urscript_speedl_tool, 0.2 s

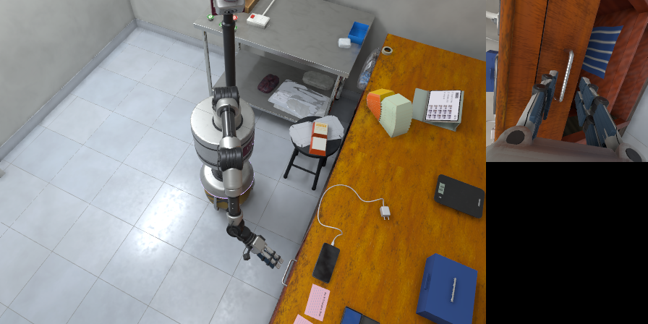R 156 1573 408, 71 50 -49, -45 86 21, 40. Camera 2299, 0 85 52, 100 0 0

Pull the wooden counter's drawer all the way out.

speedl(in_tool([-0.020, -0.004, 0.132, 0.00, 0.02, 0.01]), a=5)
rq_move(171)
